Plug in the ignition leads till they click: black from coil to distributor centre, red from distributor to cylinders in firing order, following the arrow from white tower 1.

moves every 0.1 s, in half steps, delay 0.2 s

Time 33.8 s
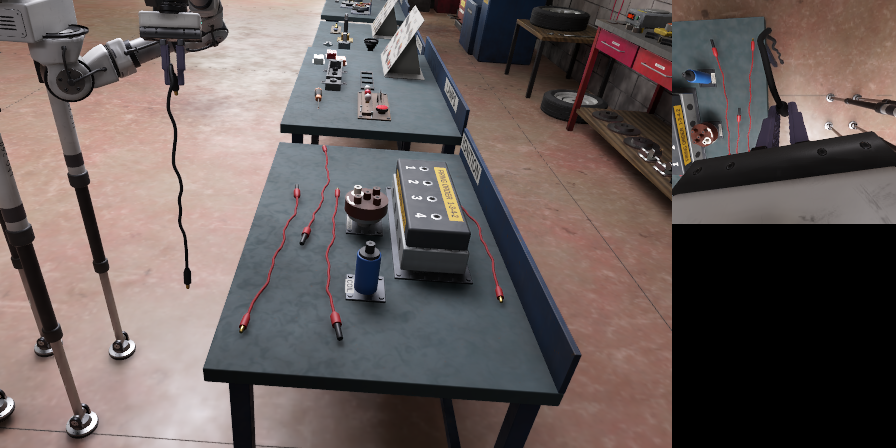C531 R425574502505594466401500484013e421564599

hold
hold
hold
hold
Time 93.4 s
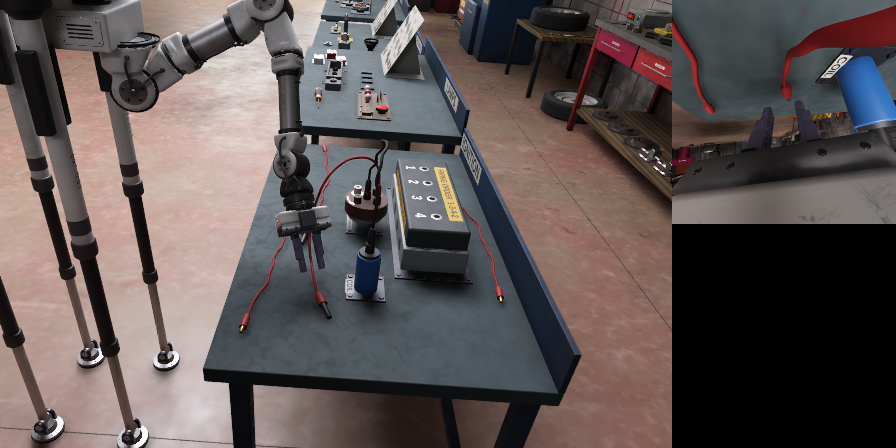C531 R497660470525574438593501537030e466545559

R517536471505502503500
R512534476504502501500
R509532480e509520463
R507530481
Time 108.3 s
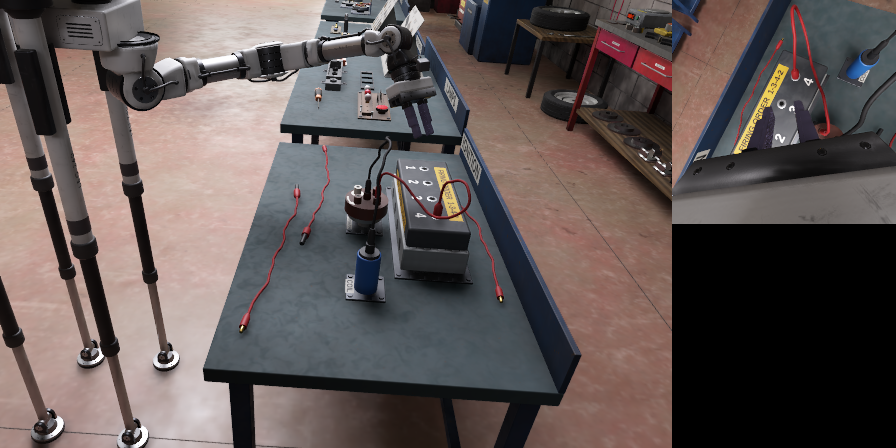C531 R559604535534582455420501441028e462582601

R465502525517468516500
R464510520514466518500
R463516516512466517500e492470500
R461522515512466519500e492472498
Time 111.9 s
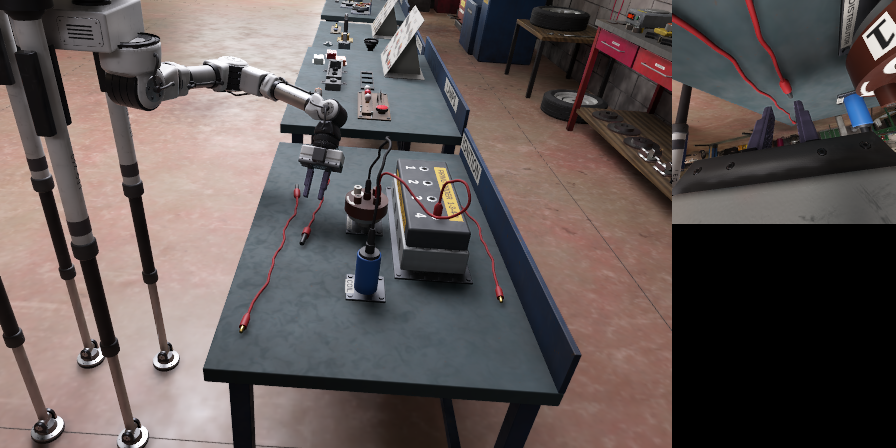C531 R494657539483574435597500475028e430604628

hold
R500500500
hold
hold
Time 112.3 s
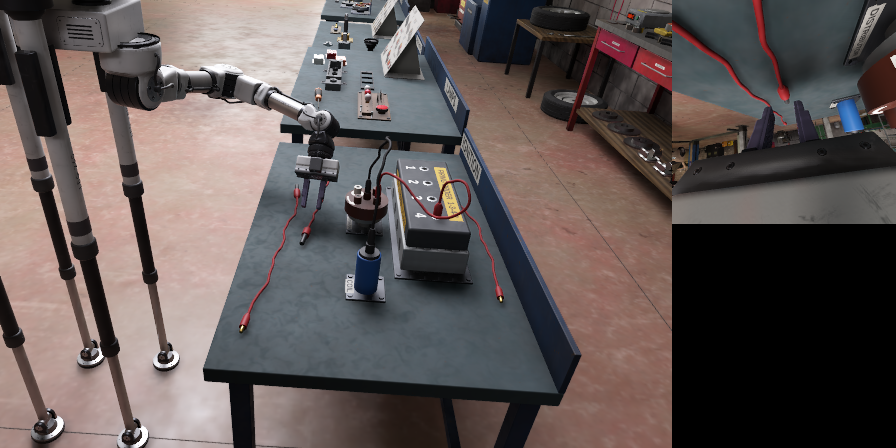C531 R493661537488571431598500483028e427608628

hold
R497512485e507498498
R495522470
R493530461498502500500
R492532463
R493534468
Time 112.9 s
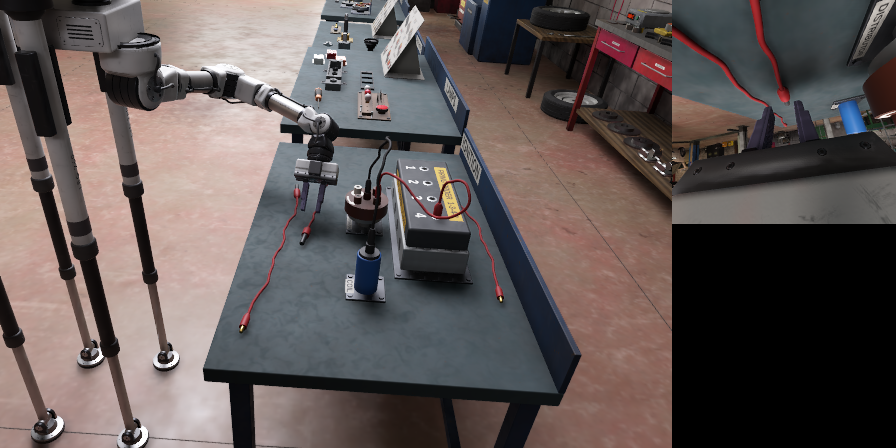C531 R493663534488571431598500482028e428608628

R494532472
R497530477
R496526481
R499514487
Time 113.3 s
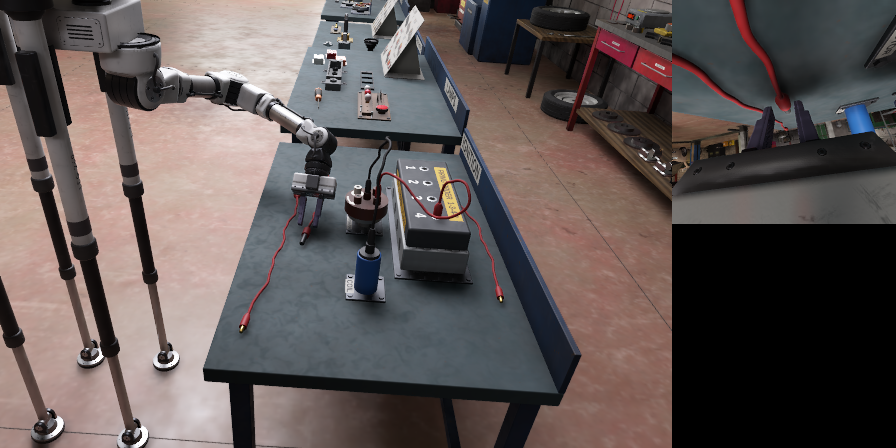C531 R492670527487571430598500482028e431613625

hold
hold
R500500502502500500472
hold
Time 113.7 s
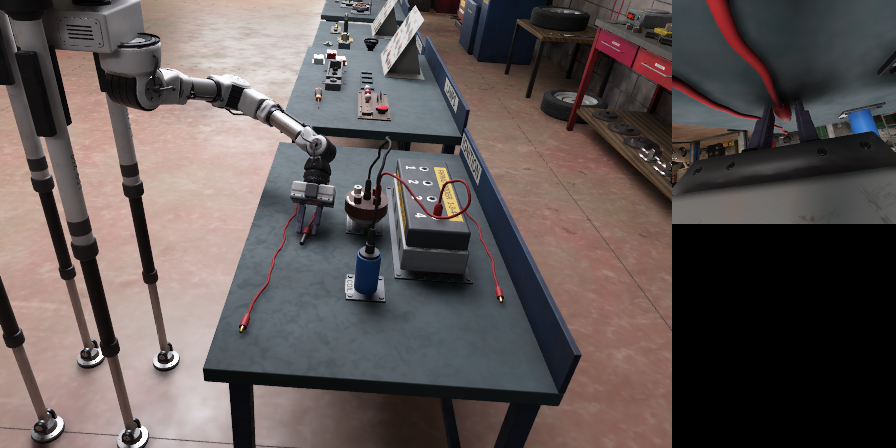C531 R491673525487571430598500482028e432615624

R498500500500500500500
hold
R500500500
hold
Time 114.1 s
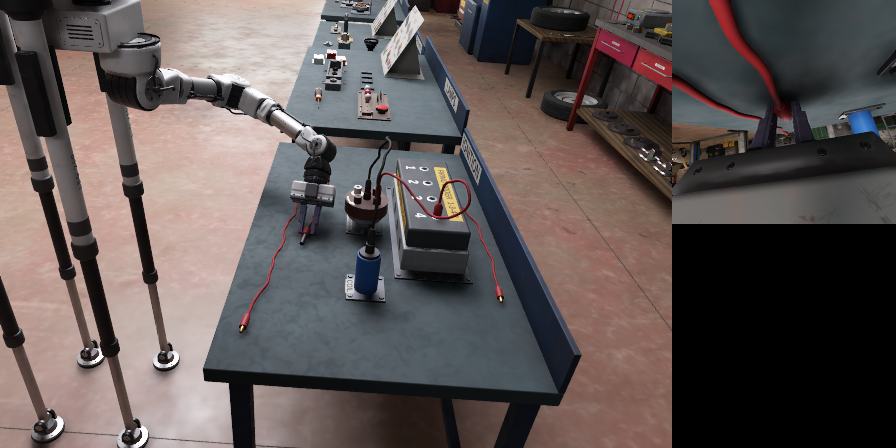C531 R491673525487571431598500482019e432615624

hold
hold
R500478500
R501456504502504500500e507468506
R502448517509514498500
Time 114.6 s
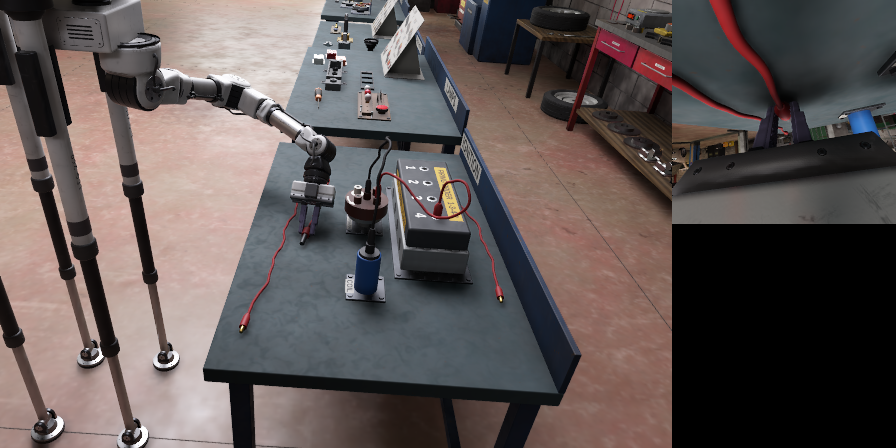C531 R491672525487571431598500482018e432614624

R504456528515524496500
R506468534520530493500
R508478537522532493500
R509484539523532491500
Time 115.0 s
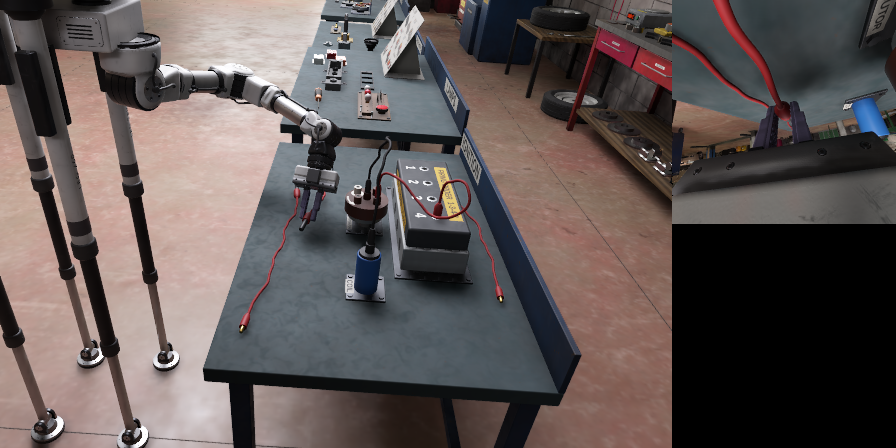C531 R492663530480578440595499468018e437604624

R509486539521532489500
R509484541522532487500e524452487
R509484541522532487500e520452493
R511484540520534486500e514456491
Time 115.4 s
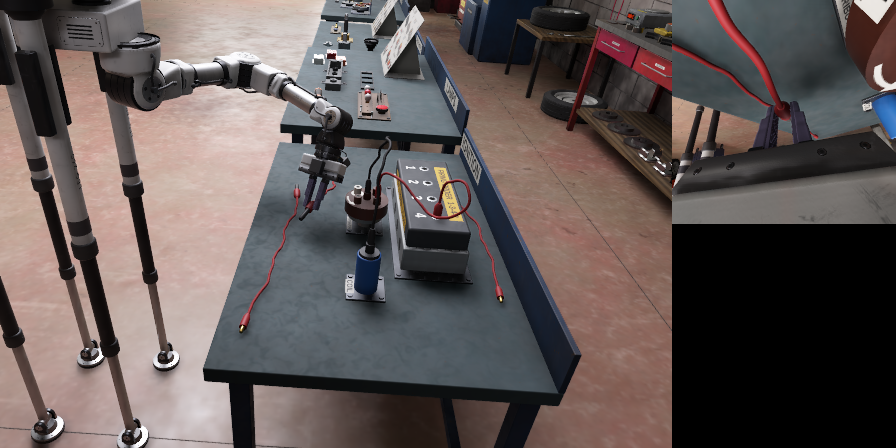C531 R494660538475587459585499447018e442595621

R513484538518534486500e513462491
R515484539516532483500e505464495
R517484539517532481500e503468497
R518482537517532481500e500470498
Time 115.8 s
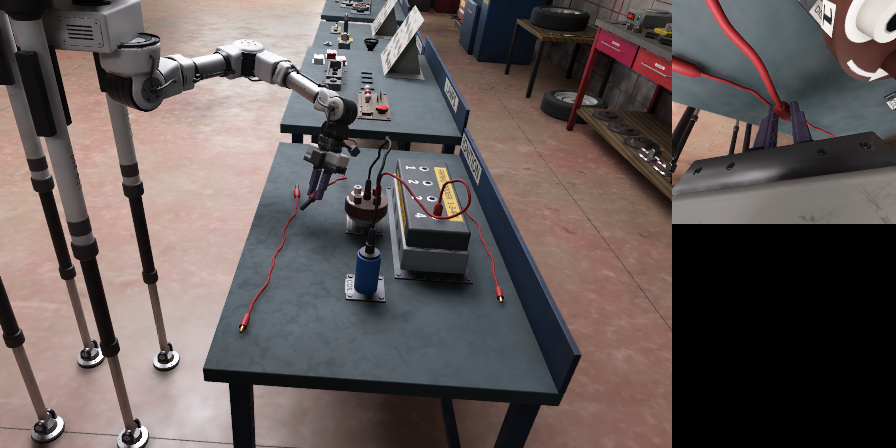C531 R496657545476594475571500430018e444588620

R520480536515534481500e501468496
R523482534513534480500e496468499
R525482533511532480500
R527482533509532480500
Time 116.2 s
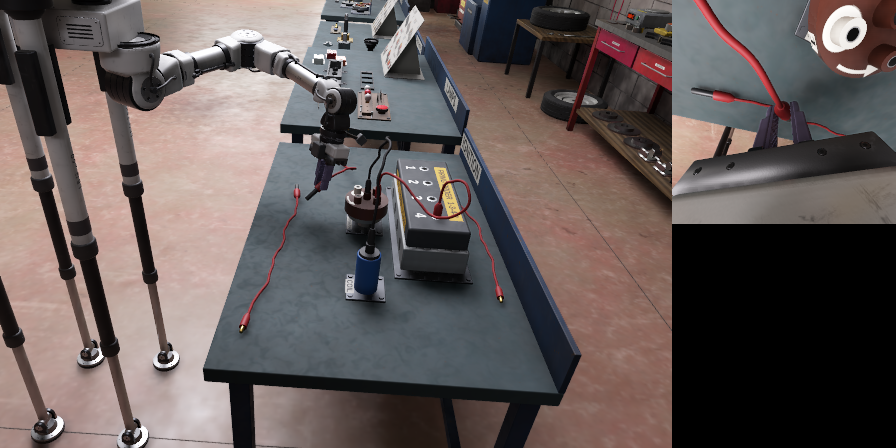C531 R500653553484598490553500415018e444582620

R529482532509534480500
R532480530507534479500
R534478529508534477500
R537478527506532477500
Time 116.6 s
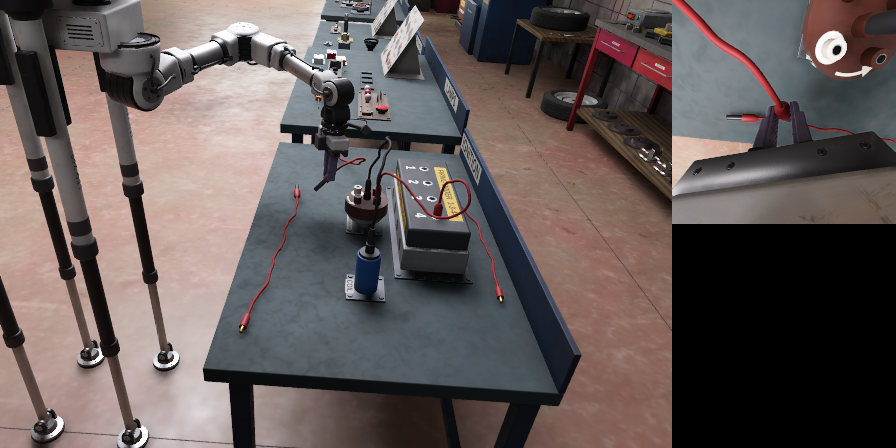C531 R505649560497600499531500405018e442577621

R537478525503532478500e481490512
R539480524501534478500e478494513
R541478524501534478500e475500517
R542478521499534477500e480508514
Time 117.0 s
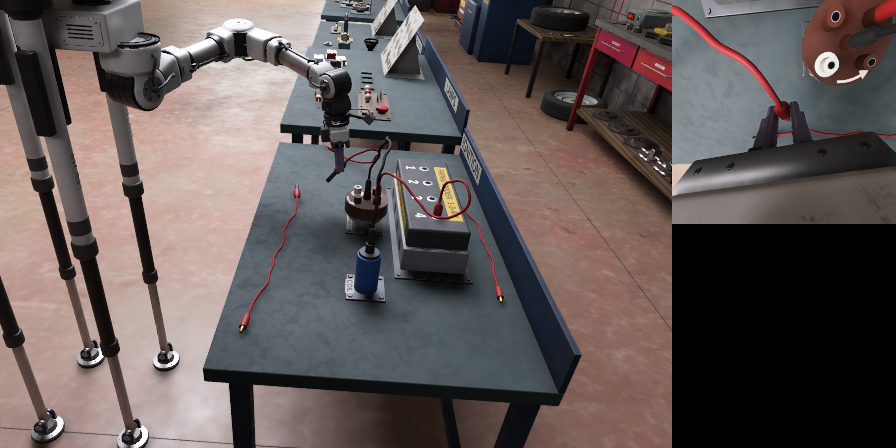C531 R513645565513599501507500400018e438576623

R545478517497534477500e480510514
R547478509497534479500
R546476505495534478500
R548476499495534478500
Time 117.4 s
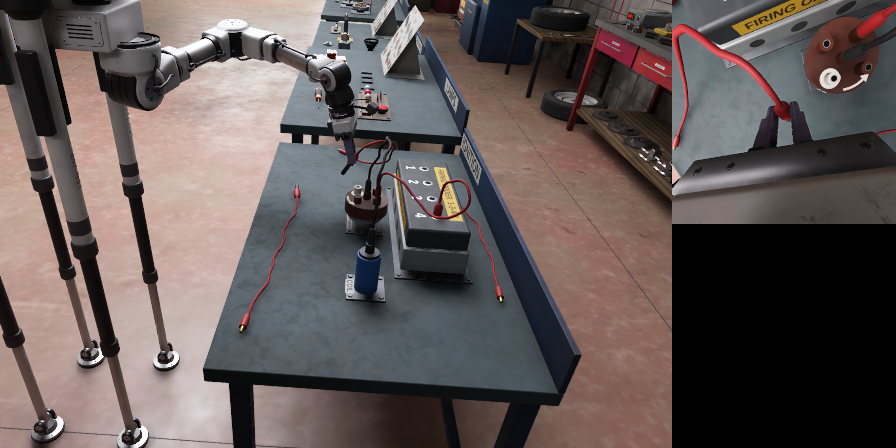C531 R522640569528596495482500402018e434576626

R549474493493534480500
R552474482490534481500
R554474474490534481500e516526492
R558474465490534481500e528526484
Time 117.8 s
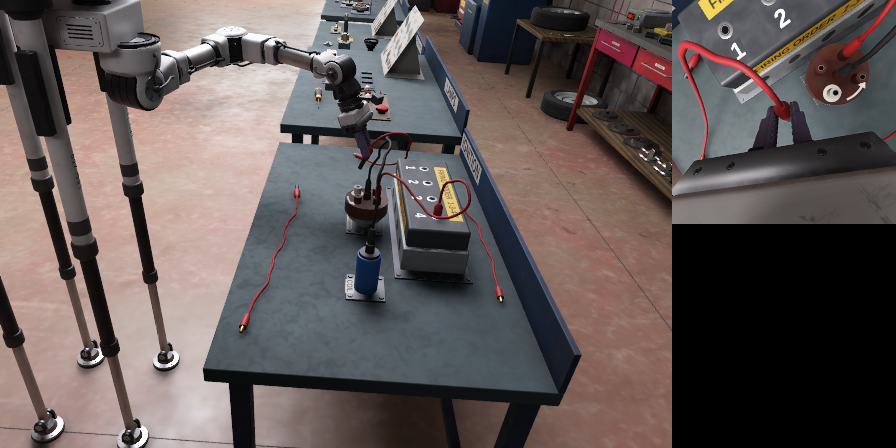C531 R532635569539590482459500409018e433581627

R560472455488534481500e536532480
R562472439486536482500e549532469
R565474427486536482500
R569470418485534484500
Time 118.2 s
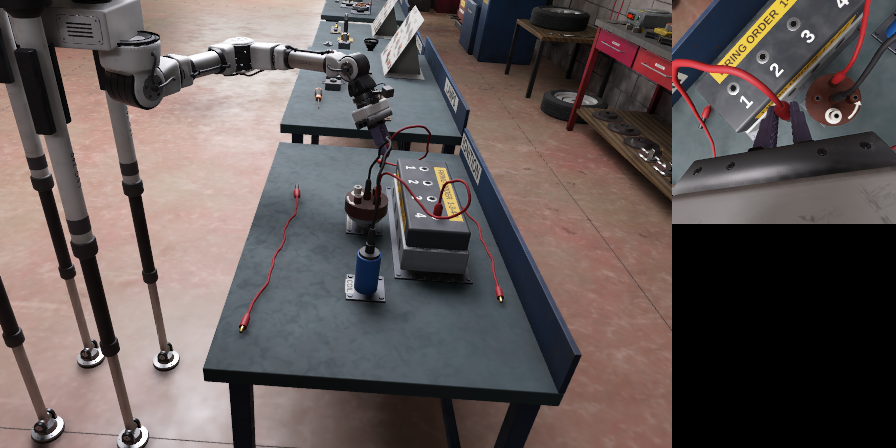C531 R544630561544583465438500422018e438587624

R570470416485534486500
R563480418488530489500e566516432
R558490423490522491500
R549504432493512494500
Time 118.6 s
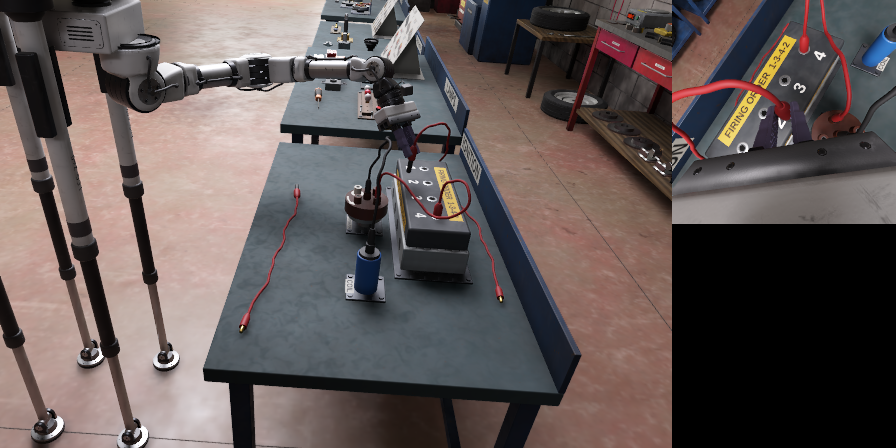C531 R559624544540574446420499440018e452595613

R539518440
R527522455
R517520471500500498500
R509512488
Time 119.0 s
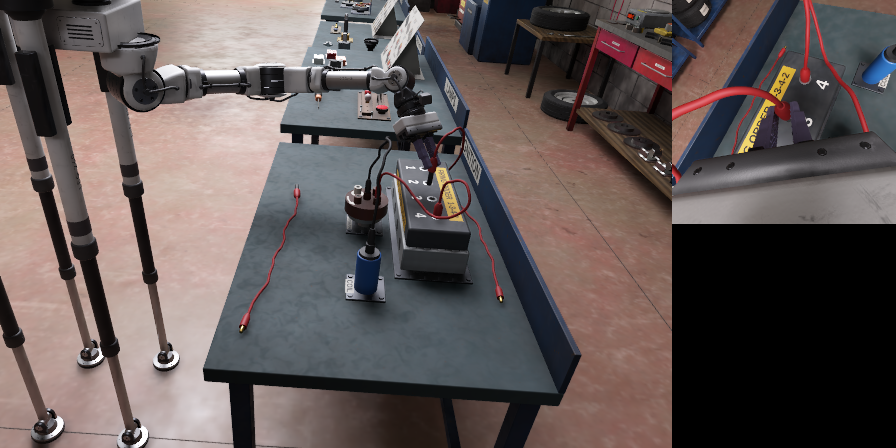C531 R568625530537571440415500447018e463597600

hold
R500500500
hold
hold
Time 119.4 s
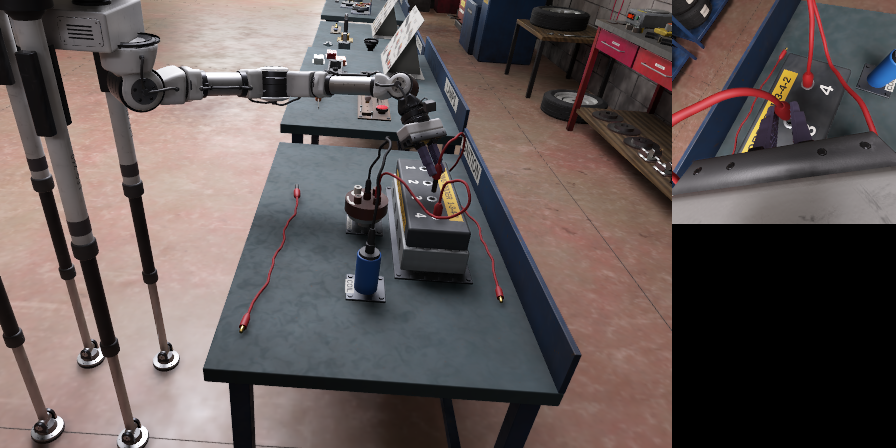C531 R570628528538570440415500447018e465598596

hold
R500514500
R500528502
R500530502500500498500e497512503
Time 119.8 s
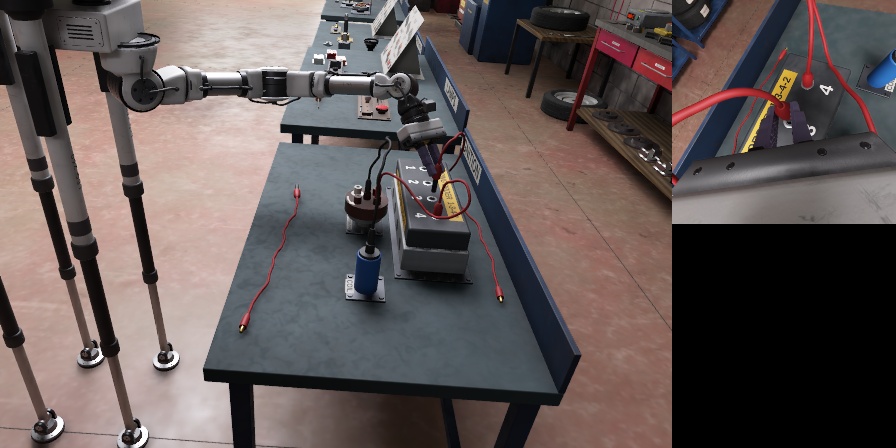C531 R570628528538570440415500447018e465598596

R500522500e497506503
R500516500e500500502
R500516500e500506500
R500510500
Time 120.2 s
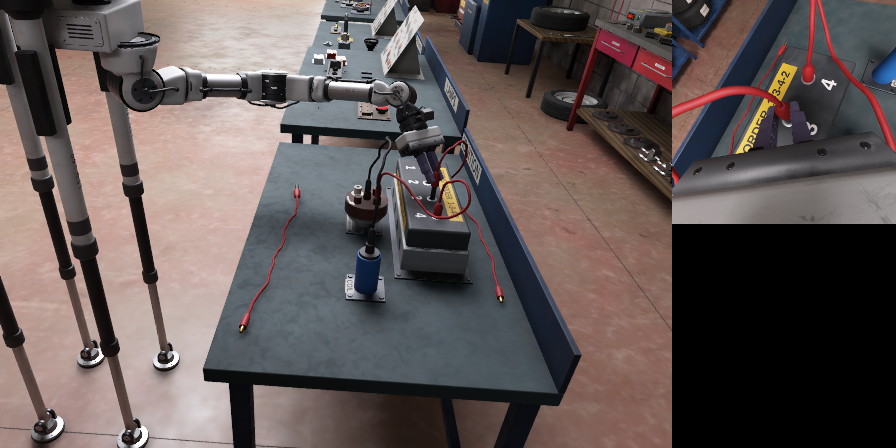C531 R570633528538570440415501447018e464600597

hold
hold
hold
hold
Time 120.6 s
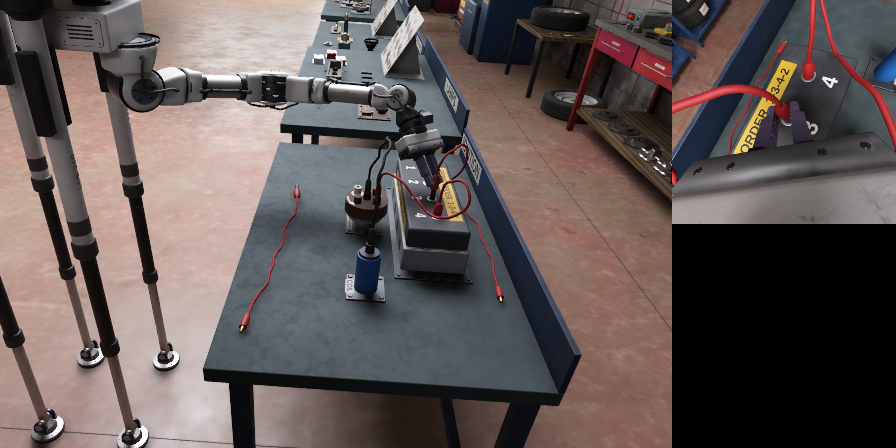C531 R570635528538570440415501447018e464601597

R500510500
R500522500
R500528500501500502500
R500530500
R500540498505500505500
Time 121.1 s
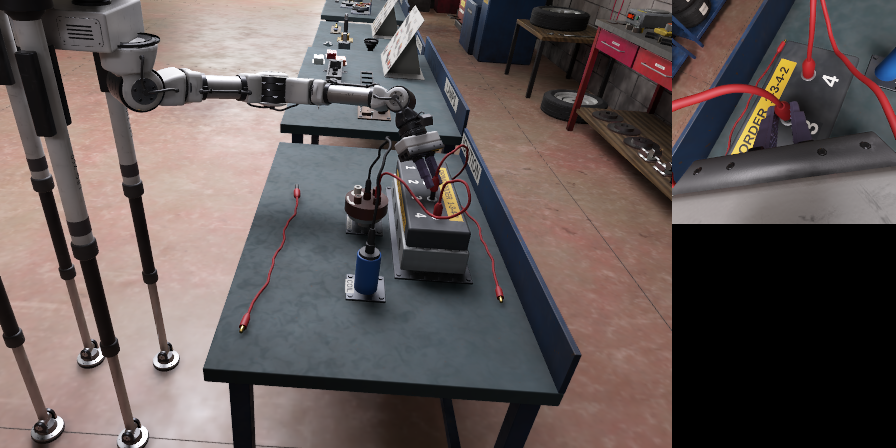C531 R570636528539570440415501447018e464602597

R500544498
R500548498
R502558499505500505500
R503568497506500508500
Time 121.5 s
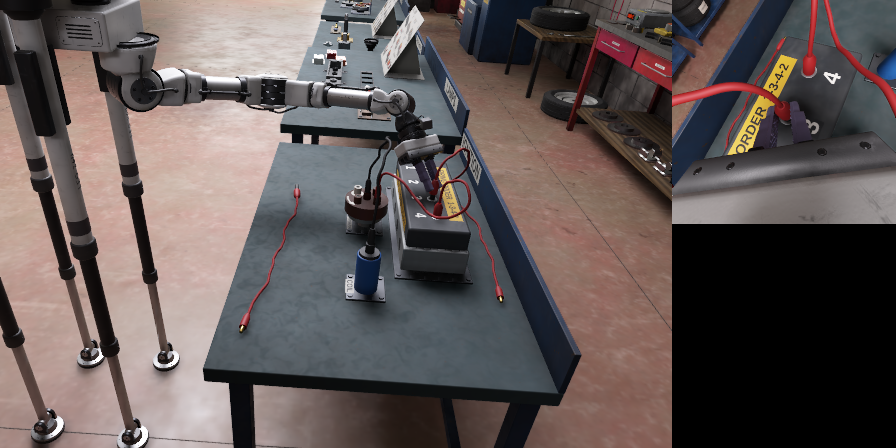C531 R570638528539570440415501447018e464604596

R503574497508500510500
R503554497
R503546497
R500534498505500503500
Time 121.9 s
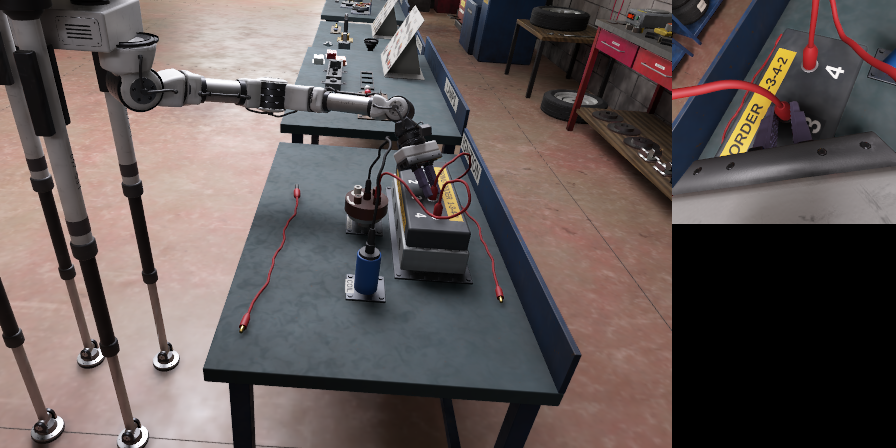C531 R570642528538570440415500447018e464606595

R500522498503500503500e500494502
R500508498501502502500
R500498500502502500500
R500496500
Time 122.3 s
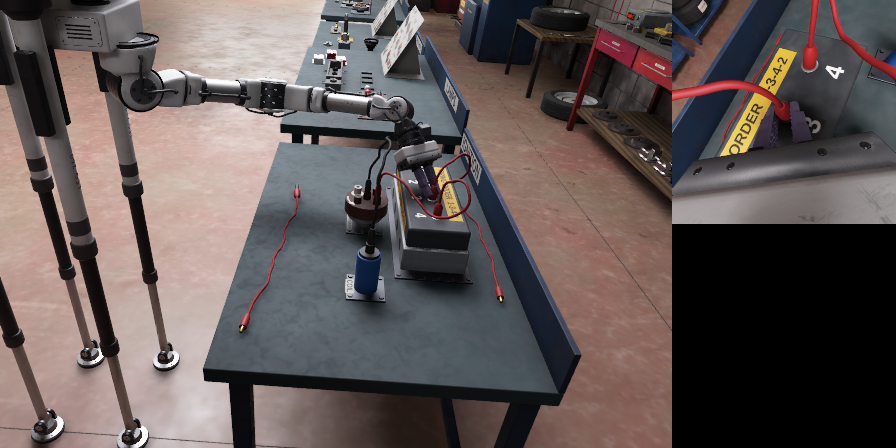C531 R570642528539570440416501446018e464606596

hold
hold
hold
R498496500500500500510
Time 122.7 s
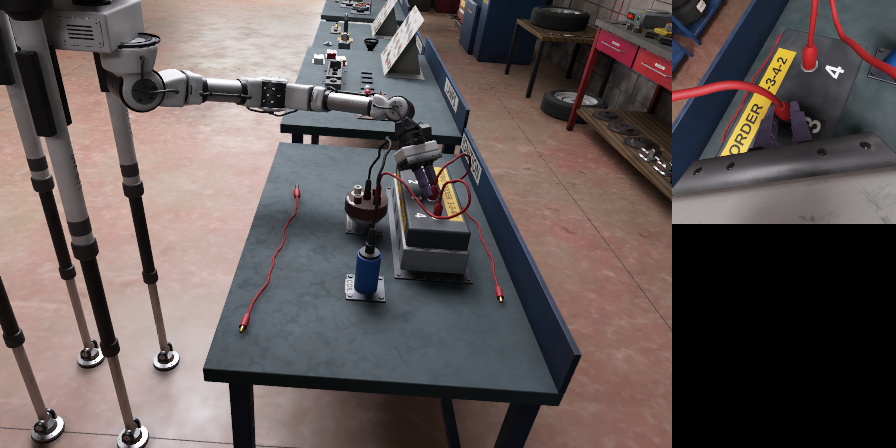C531 R570642528538570440415501447018e464605596

hold
hold
hold
hold
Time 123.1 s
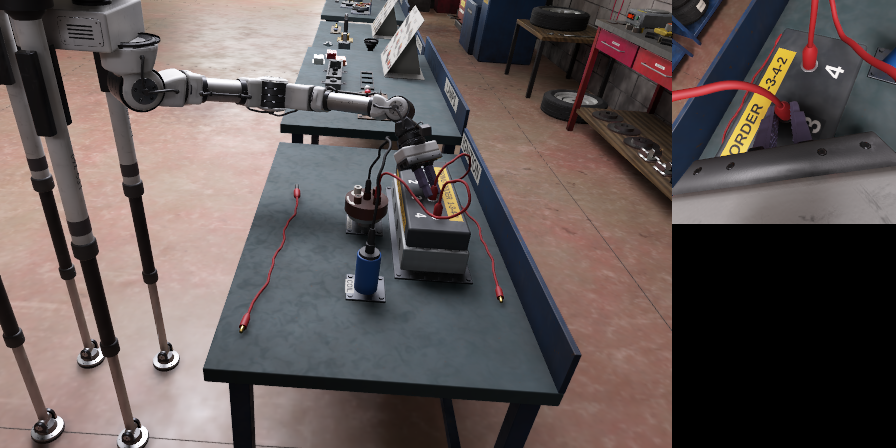C531 R570642528538570440415501447018e464605596

hold
R496496507
R489482518
R479462534
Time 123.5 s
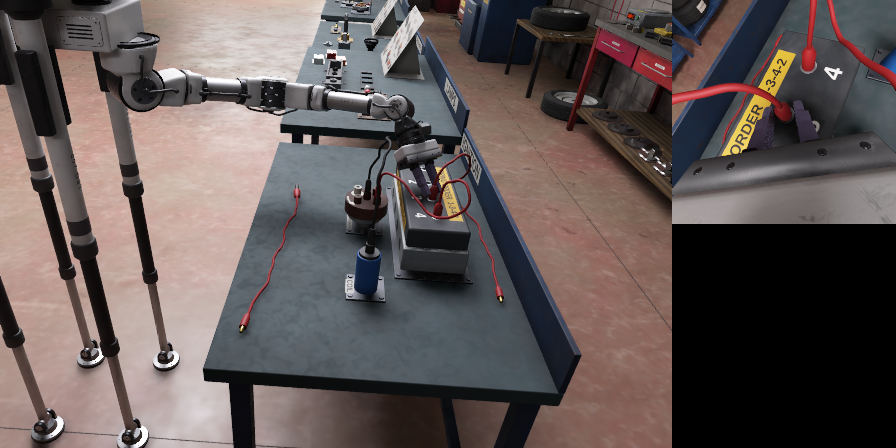C531 R570642528538570440415501447028e464605596

R470448546502500500500
R462440557507500504497e472460547
R452438562514500510500e473442545
R449448560521500515500e477436534
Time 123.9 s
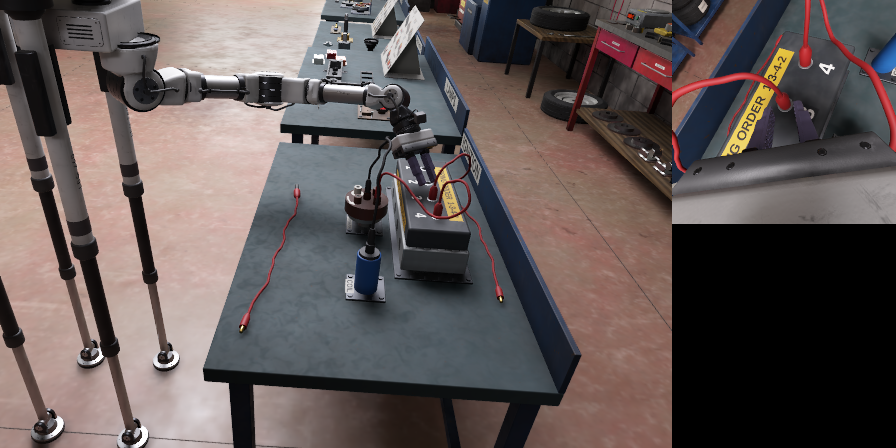C531 R566635534538571440415501447028e460603602

R452464552526500519500e489434520
R457478543530498520500
R460484538532498520500
R461482534530500520500
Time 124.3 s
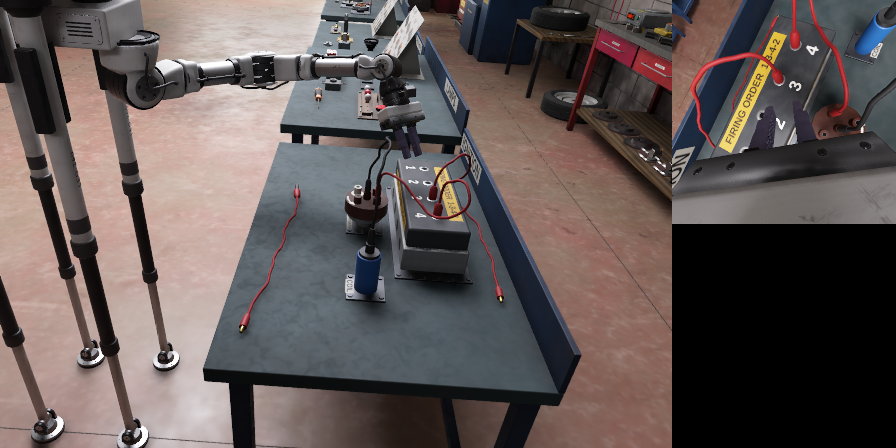C531 R556624546532581451416501446025e455590609

R464486530528500519500
R471488526523500516500
R479490520518500512500
R487494513510500509500
